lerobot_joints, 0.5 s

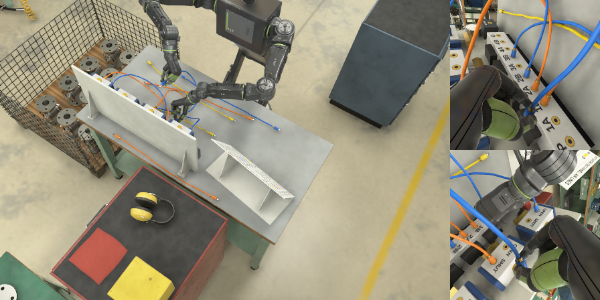R joints 111 38 -95 99 86 -60 -42, 570 -116 1140, 65 -28 -70, 5 94 -33, 2, tips 14 36 124, 16 59 126, 6 45 63, -10 43 56, -22 42 51. L joints 79 18 -90 80 60 -42 -37, 609 -35 937, 66 11 -74, 3 98 17, 1, tips 15 -36 124, 18 -60 126, 7 -45 63, -10 -43 56, -22 -42 51. Torso joints 443. Base. Camera 1390 687 2550, -42 -23 -88, -54 84 3
{"right_j1.pos": 110.6, "right_j2.pos": 38.2, "right_j3.pos": -95.2, "right_j4.pos": 98.9, "right_j5.pos": 85.7, "right_j6.pos": -60.1, "right_j7.pos": -42.2, "right_grip.pos": 2, "right_thumb_x.pos": 14.5, "right_thumb_y.pos": 35.5, "right_thumb_z.pos": 123.9, "right_index_x.pos": 15.5, "right_index_y.pos": 59.5, "right_index_z.pos": 125.5, "right_middle_x.pos": 6.5, "right_middle_y.pos": 45.4, "right_middle_z.pos": 63.0, "right_ring_x.pos": -9.8, "right_ring_y.pos": 43.0, "right_ring_z.pos": 56.1, "right_little_x.pos": -21.9, "right_little_y.pos": 41.8, "right_little_z.pos": 50.8, "left_j1.pos": 78.9, "left_j2.pos": 17.7, "left_j3.pos": -90.2, "left_j4.pos": 80.4, "left_j5.pos": 60.4, "left_j6.pos": -42.0, "left_j7.pos": -36.5, "left_grip.pos": 1, "left_thumb_x.pos": 15.3, "left_thumb_y.pos": -35.9, "left_thumb_z.pos": 124.3, "left_index_x.pos": 18.3, "left_index_y.pos": -59.5, "left_index_z.pos": 125.9, "left_middle_x.pos": 6.9, "left_middle_y.pos": -44.9, "left_middle_z.pos": 62.5, "left_ring_x.pos": -10.5, "left_ring_y.pos": -42.6, "left_ring_z.pos": 55.9, "left_little_x.pos": -22.0, "left_little_y.pos": -41.9, "left_little_z.pos": 51.0, "t1.pos": 443.3, "forward.pos": 0.0, "left.pos": 0.0, "turn_left.pos": 0.0}

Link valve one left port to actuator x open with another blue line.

{"right_j1.pos": 107.9, "right_j2.pos": 36.2, "right_j3.pos": -94.8, "right_j4.pos": 93.3, "right_j5.pos": 89.3, "right_j6.pos": -58.2, "right_j7.pos": -51.4, "right_grip.pos": 1, "right_thumb_x.pos": 15.4, "right_thumb_y.pos": 43.5, "right_thumb_z.pos": 122.0, "right_index_x.pos": 16.6, "right_index_y.pos": 50.5, "right_index_z.pos": 122.6, "right_middle_x.pos": 6.5, "right_middle_y.pos": 45.4, "right_middle_z.pos": 62.0, "right_ring_x.pos": -10.1, "right_ring_y.pos": 42.5, "right_ring_z.pos": 56.0, "right_little_x.pos": -21.5, "right_little_y.pos": 41.8, "right_little_z.pos": 50.7, "left_j1.pos": 74.4, "left_j2.pos": 15.6, "left_j3.pos": -91.3, "left_j4.pos": 73.5, "left_j5.pos": 59.3, "left_j6.pos": -36.5, "left_j7.pos": -40.1, "left_grip.pos": 0, "left_thumb_x.pos": 20.4, "left_thumb_y.pos": -47.9, "left_thumb_z.pos": 121.3, "left_index_x.pos": 17.3, "left_index_y.pos": -47.5, "left_index_z.pos": 121.9, "left_middle_x.pos": 6.8, "left_middle_y.pos": -44.7, "left_middle_z.pos": 63.1, "left_ring_x.pos": -10.7, "left_ring_y.pos": -42.8, "left_ring_z.pos": 55.6, "left_little_x.pos": -21.3, "left_little_y.pos": -41.1, "left_little_z.pos": 51.1, "t1.pos": 443.8, "forward.pos": 0.1, "left.pos": 0.1, "turn_left.pos": 0.0}
